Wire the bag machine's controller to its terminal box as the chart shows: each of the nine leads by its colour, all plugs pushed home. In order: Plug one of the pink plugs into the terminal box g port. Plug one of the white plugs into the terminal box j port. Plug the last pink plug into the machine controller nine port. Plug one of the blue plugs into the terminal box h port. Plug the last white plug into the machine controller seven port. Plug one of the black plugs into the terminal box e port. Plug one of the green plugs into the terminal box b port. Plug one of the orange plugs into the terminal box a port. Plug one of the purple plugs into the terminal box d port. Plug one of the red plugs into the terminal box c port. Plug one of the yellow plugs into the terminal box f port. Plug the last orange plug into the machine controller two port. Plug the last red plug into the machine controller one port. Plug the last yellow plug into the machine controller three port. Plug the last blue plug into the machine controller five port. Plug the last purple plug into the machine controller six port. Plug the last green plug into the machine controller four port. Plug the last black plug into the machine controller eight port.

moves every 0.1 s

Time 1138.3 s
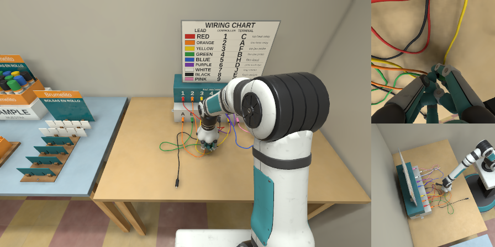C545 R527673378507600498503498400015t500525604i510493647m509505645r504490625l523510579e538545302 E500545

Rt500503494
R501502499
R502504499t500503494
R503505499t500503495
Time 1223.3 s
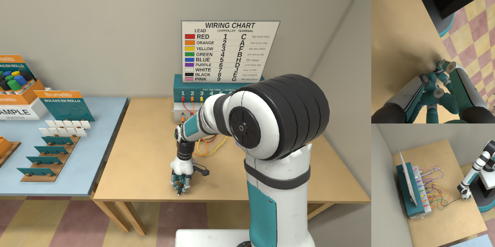C545 R495678333491594468401489496021t500524607i523492651m511515649r504489624l524509578e530542293 E500545

Ri494504500m497494499
Ri494505499m497494499r508495488
Ri493506499m497493499
R501504499m497492497
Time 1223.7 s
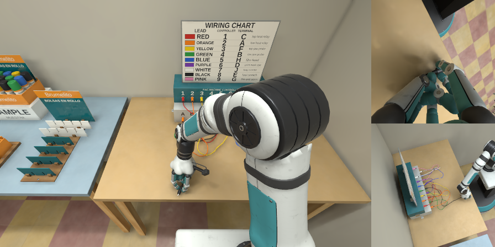C545 R495677333491594468401489496020t500525605i522492653m510514651r504489624l523509578e529542293 E500545

R501502499m497492497r508494488
R501499499501500500500m497492497
R501495499m499493498
R501490499
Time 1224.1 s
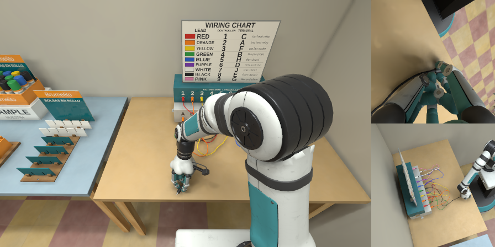C545 R495676333491594468401490496017t500525606i521492653m506512650r504489624l523509578e530541291 E500545

R501487499m503496500
R501489499i494505498
R501493499
Ri493505498m502495499
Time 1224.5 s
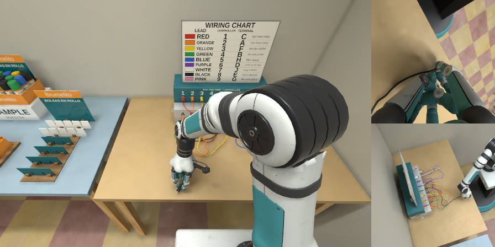C545 R495672333491595469401490496018t500525606i521492653m507513651r504489624l523509578e531540289 E500545

hold
hold
hold
hold
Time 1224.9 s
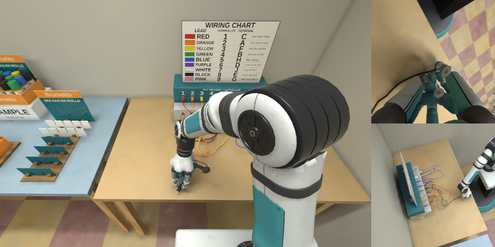C545 R495672333491595469401490496018t500525606i520492654m506513651r504489624l523509578e532540288 E500545

hold
hold
R504489501500498500500
R508478502501495500500
R510473504501493500500
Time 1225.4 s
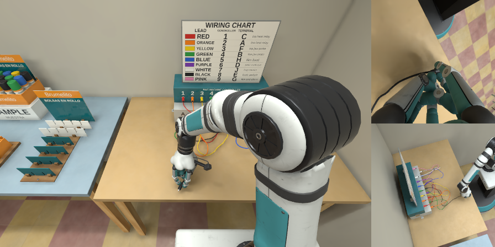C545 R497667334493595469401490492018t500524607i519492654m506513651r504489624l524509578e533538286 E500545

R512473505501492500500
R514476507501490500500
R515481508501488499500
R516486510500486499500
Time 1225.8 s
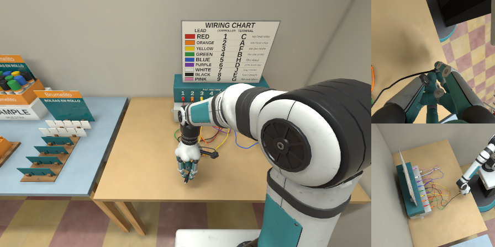C545 R503657337497595470403490477018t500525605i519492654m506513651r504489624l523509578e536537281 E500545

R517490511500485500500
R517492511500485500500
R517494511500485500500
R517495511501485500500
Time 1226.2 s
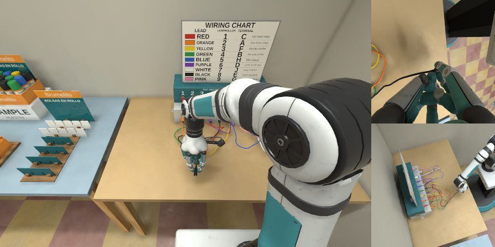C545 R510654342504595470411490456018t500524607i519492654m506513651r504489624l524509578e537537282 E500545

R518495511501484499500
R517494510501484499500
R517495510501485500500
R517495510500485500500
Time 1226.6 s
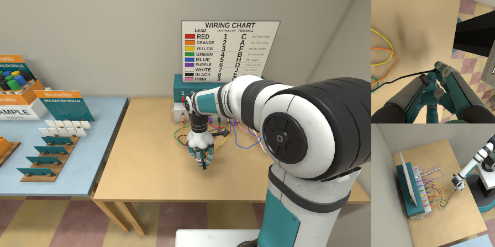C545 R517652347511596473424491436018t500525605i519492654m506513651r504489624l523509579e538537283 E500545

R517495511500485500500
R517497512501485500500
R517498512501484500500
R516499513501484500500
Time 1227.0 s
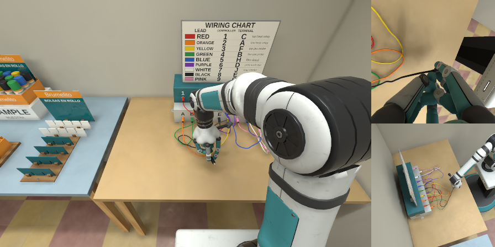C545 R525651353517596476441491420018t500525606i519492654m506513651r504489624l523509578e538537284 E500545

R516501514501485500500
R515502515501486500500
R515503515501486500500
R514504516500485500500
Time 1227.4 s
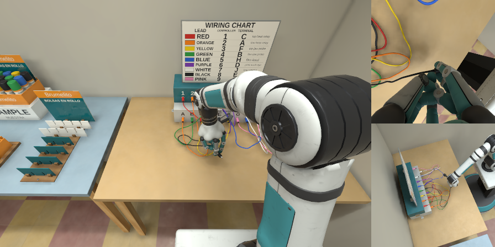C545 R531652359521596481458491410018t500524608i519492654m506513651r505489624l524509578e539538287 E500545

R513506516500485500500
R512507517501486501500
R510508517501486501500
R506510516501486500500
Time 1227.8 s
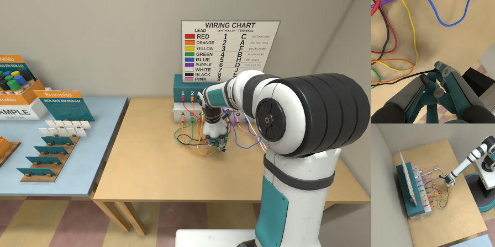C545 R536655368524596486482491402018t500525605i519492654m506513651r504489624l523509578e539540292 E500545

R501513516501486500500
R492515514501488501500
R486517511501490501500
R485515509501492501500
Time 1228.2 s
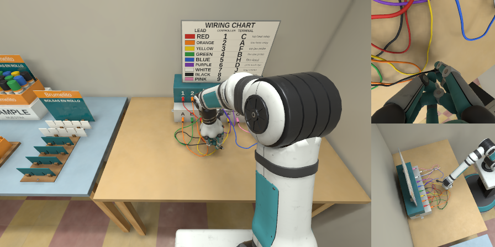C545 R533662375525596492500491400018t500524607i519492654m506513651r504489624l524509578e536543298 E500545

R488511506501494501500
R493506502
hold
hold
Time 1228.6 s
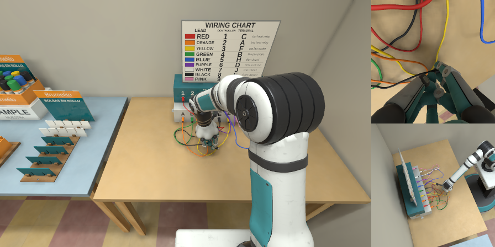C545 R530666376525597494506492400018t500525605i519492654m506513651r504489624l523509579e535545301 E500545

hold
hold
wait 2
R503504501500495500500
R505510502500491500500
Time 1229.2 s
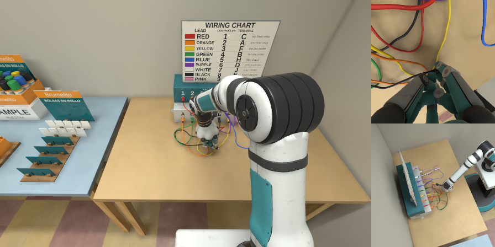C545 R530667377525597495511492401018t500524607i519492654m506513651r504489624l524509578e535545301 E500545

R505514502500491500500
R505514502500491500500
R503513501501494500500
R502512500501497501500
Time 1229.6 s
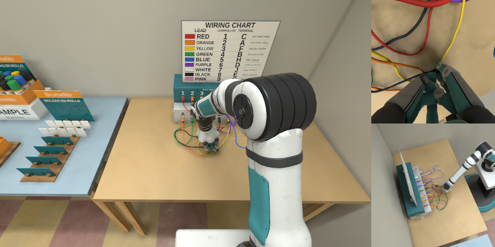C545 R532674378526597498521492403018t500525605i519492653m506513651r504489624l523509579e534547304 E500545

R501507499
hold
hold
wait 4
Ri507501500m505505501
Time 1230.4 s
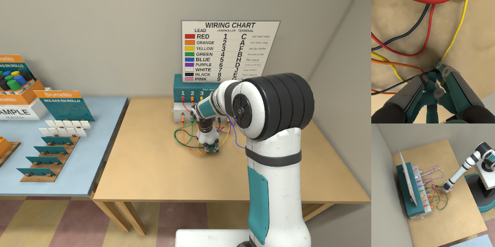C545 R532675378525597498522492403018t500524607i519492653m506513651r505489624l524509578e534547304 E500545

Ri508502500m505504501
Ri508504500m506504500
Ri508502500m506504500r508494488
Ri506497500m504505500
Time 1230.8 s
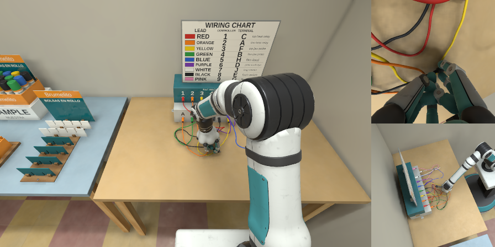C545 R532675378525597498522492403022t500525605i527494654m511517651r504489624l523509578e534547304 E500545

Ri505495500m502504499
Ri505494500m502504499
Ri506496499m504505499
hold
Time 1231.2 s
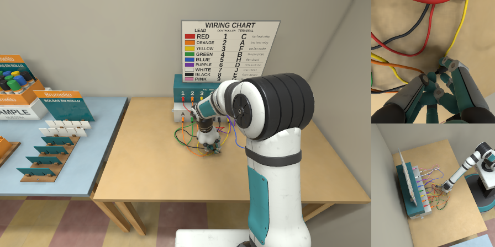C545 R532675378525597498522492403026t500524607i533489653m515522650r505489624l524509578e534547304 E500545

Ri502499499m503503499
Ri499500498m501501498
Ri497501498m500500498
Ri497501498m499498497
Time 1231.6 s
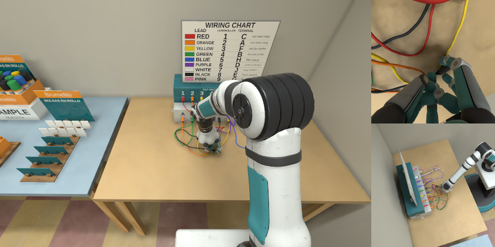C545 R532675378525597498522492403028t500525605i534489651m517525648r504489624l523509579e534547304 E500545

R498500498500502501500i496501498
R496500498500504502500i496501497
R496502498500504502500i496501497
R497503498500502502500i496501497
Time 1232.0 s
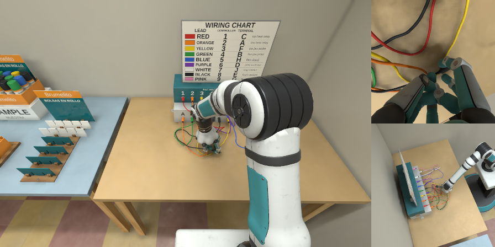C545 R530676378523597497518493402027t500525606i529490648m516523646r504489624l523509578e534547305 E500545

hold
R500500499
hold
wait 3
Ri494502500m497495500r508494488
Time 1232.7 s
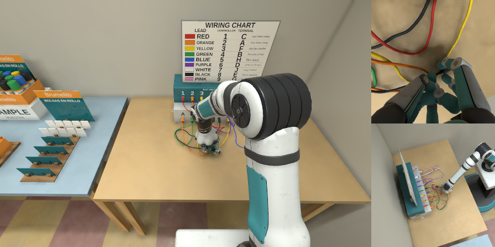C545 R529676377522597497517493402027t500525605i527491646m516523646r504489624l523509579e534548305 E500545

hold
Ri495502500
hold
hold
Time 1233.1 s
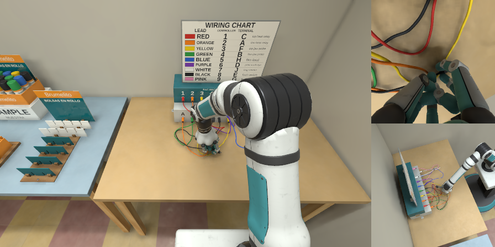C545 R529676377522597497517493402024t500524607i521493646m513518646r504489624l524509578e534548305 E500545

hold
hold
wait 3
R502498499
hold
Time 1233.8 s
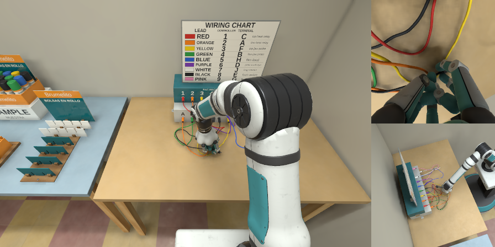C545 R530676377522597497517493402023t500525606i521493646m513518646r504489625l523509579e534548305 E500545

hold
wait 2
Ri494502500m496495500
hold
Ri494502500m496495500
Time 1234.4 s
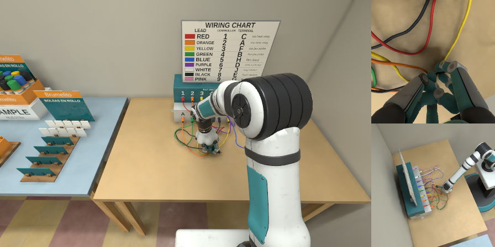C545 R530676377522597497517493402021t500524607i518494647m511515647r505489624l524509578e534547305 E500545

Ri494502500m496495500
Ri494502500m496494499
Ri494503499m497494499
Ri494504499m498493499
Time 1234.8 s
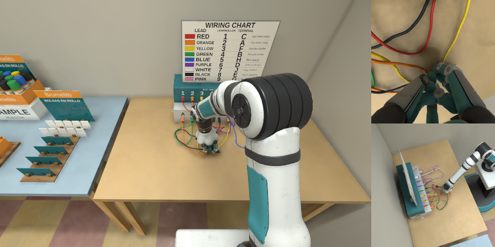C545 R530676377522597497517493402018t500525606i513494648m507512647r504489625l523509579e534547305 E500545

Ri495505499m499492499
Ri495507499m500491498
Ri494509497m501490496
Rt500503494i492511495m503490496r508494488
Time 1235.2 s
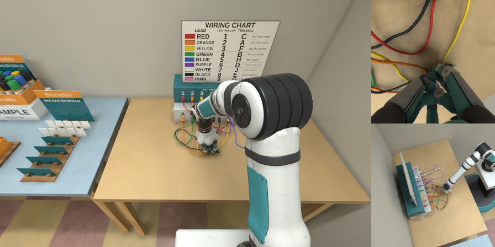C545 R530676377522597497517493402016t500525605i511494649m506511648r504489625l523510579e534547305 E500545

hold
hold
R501498499
R501497499500501500500
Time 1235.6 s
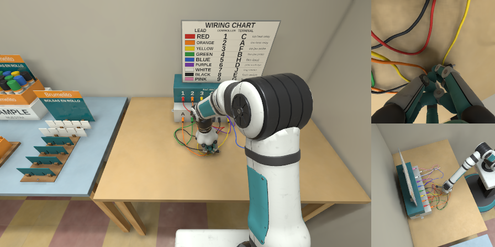C545 R530676377522597497517493402016t500524606i510495649m506511648r505489625l524509579e534547305 E500545

R500494498
R499491497501502500500
R499488496500503500500
R499487496500503500500
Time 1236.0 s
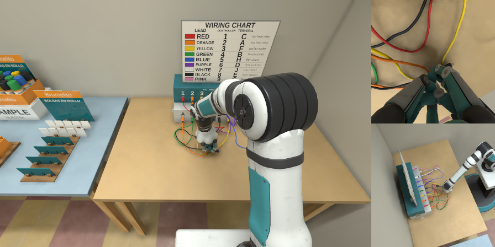C545 R529672376522597496514493401016t500525604i510495649m506511648r504489625l524510579e535546303 E500545

R500489498500503501500
R500493498
hold
hold
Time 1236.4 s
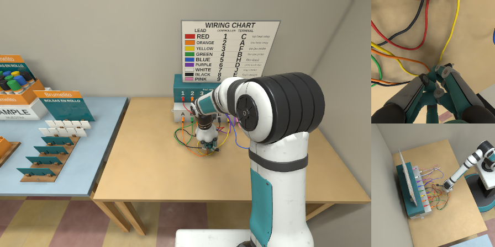C545 R529670376521598496512493401016t500524605i510495649m506511648r504489625l524509579e535545301 E500545

R501499499
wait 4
R499493495500505500500
R496486492500509500500
R493482491501511500500
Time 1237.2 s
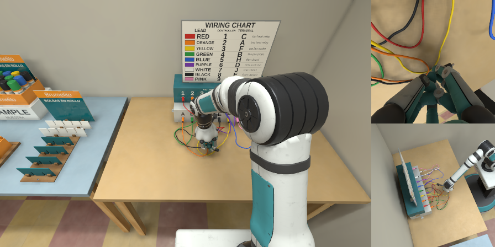C545 R528667374521598494505493400016t500525604i510495649m506511648r504489625l523510579e535544299 E500545

R491482491500512501500
R489482491500513502500
R487482492501513502500
R486482493501512502500
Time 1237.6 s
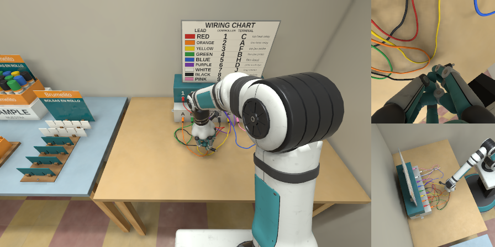C545 R522659371518598492486494401016t500525605i510495649m506511648r504489625l524510579e535542294 E500545

R487483494500512502500
R487484496500513502500
R487484497501514502500
R486484497501515501500
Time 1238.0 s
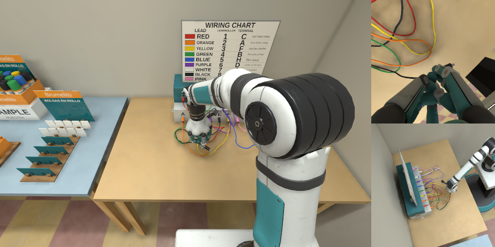C545 R516652369513599490467495406016t500525604i510495649m506511648r504489625l523510579e535540291 E500545

R487485498501516501500
R488485499501516502500
R488486500501517502500
R488486500501518501500
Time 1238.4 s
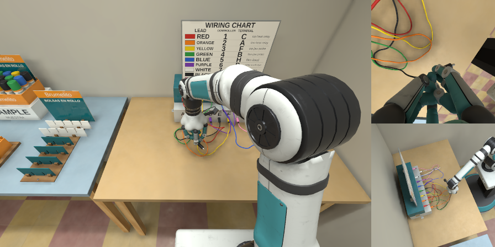C545 R510646369509599489444495417017t500524606i510495649m506511648r505489625l524509579e535540290 E500545

R489487500501518501500
R491488500501519501500
R492489501501520501500
R493490501501521501500
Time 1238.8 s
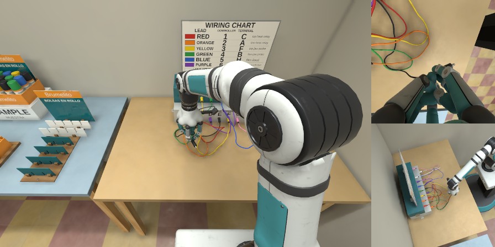C545 R505641369505599488425496434016t500525604i510495649m506511648r504489625l523510579e535539289 E500545

R494491500500522501500
R495492500500522500500
R496493500500523500500
R497493500500524500500
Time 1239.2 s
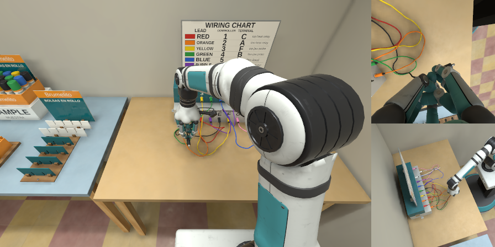C545 R502638370500599488406496466017t500524606i510495649m506511648r505489625l524509579e535539288 E500545

R498494500500524500500
R498494499500523501500
R498494499500523501500
R499494499500524500500
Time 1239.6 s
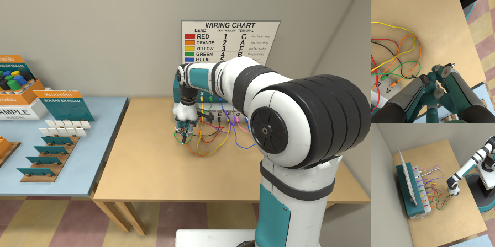C545 R500635370495599488400496502017t500525605i510495649m506511648r504489625l524510579e536539287 E500545

R499494499500524500500
R499495499500524500500
R499495499500524500500
R500495500500524501500
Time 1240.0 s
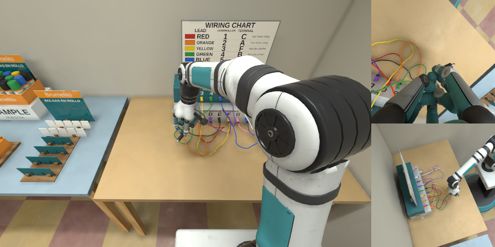C545 R499634370492599491408496538016t500525604i510495649m506511648r504489625l523510579e536538285 E500545

R501495500500524501500
R501496501500524501500
R501496501500524500500
R502497501499524500500
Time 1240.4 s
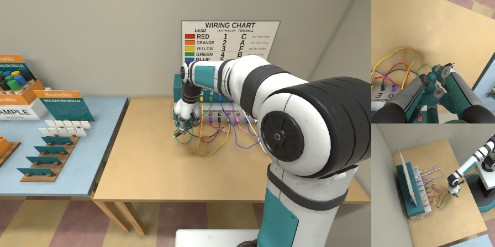C545 R499632371488599494428496569017t500525605i510495649m506511648r504489625l524510579e537537283 E500545

R503497502500524501500
R504497503500524501500
R504497502500524501500
R503497502500524501500
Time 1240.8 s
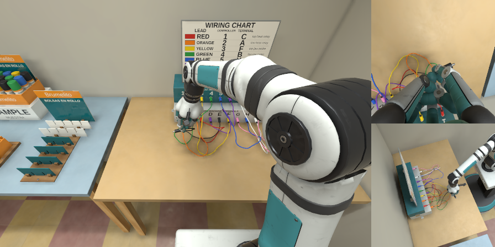C545 R500631373486599498458495591017t500525604i510495649m506511648r504489625l523510579e538537282 E500545

R503497502500524501500
R503498503500524501500
R504498503500524501500
R505498503501524501500
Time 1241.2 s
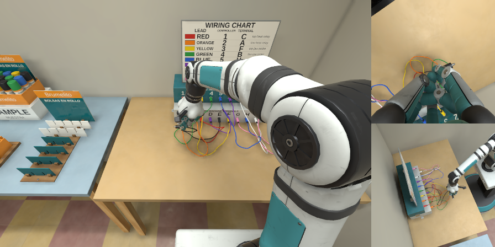C545 R501631375485599503494496600017t500524606i510495649m506511648r505489625l524509579e539536280 E500545

R505498504501523501500
R506498504500523501500
R508499504501523501500
R509499504501522501500
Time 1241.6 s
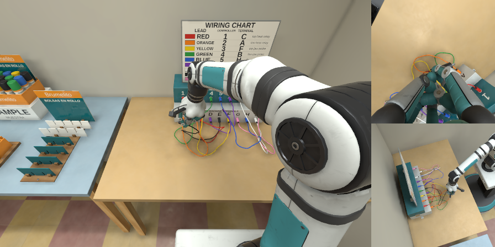C545 R504631377486599510529495595017t500525604i510495649m506511648r504489625l523510579e540536278 E500545

R509499504501520501500
R506499503501512501500
hold
R501499499
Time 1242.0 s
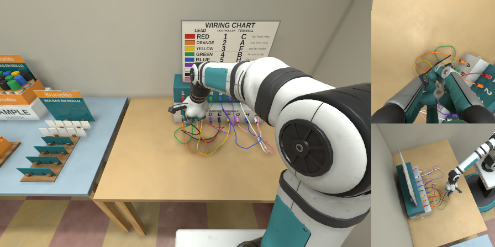C545 R506631379487598513547494588017t500525605i510495649m506511648r504489625l524509579e540535278 E500545

R501499499500500500500
R502499499500502500500
R506500502501509500500
R510500505501516501500
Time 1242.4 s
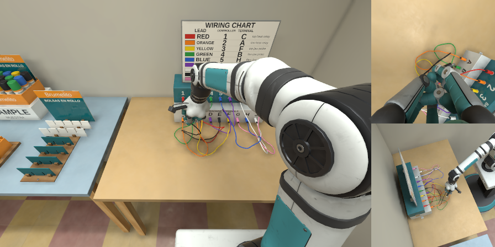C545 R507631380488598515555494583017t500525605i510495649m506511648r504489625l524510579e540535278 E500545

R512500506501519501500
R513500506501520501500
R513501506502520501500
R513501506502519501500
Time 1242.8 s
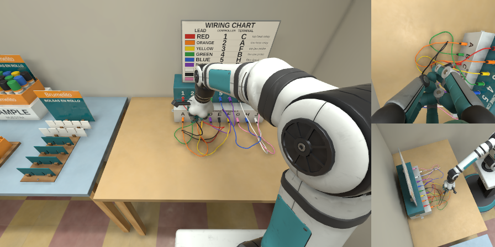C545 R512632383492598520578494563017t500525604i510495649m506511648r504489625l523510579e541535278 E500545

R511500505502517500500
R509500504501515500500
R506500502501509500500
hold
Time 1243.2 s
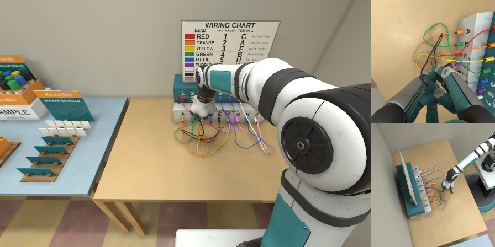C545 R516632385496597522588493548017t500525605i510495649m506511648r505489625l524509579e541535278 E500545

hold
hold
hold
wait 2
R507500497500504500500
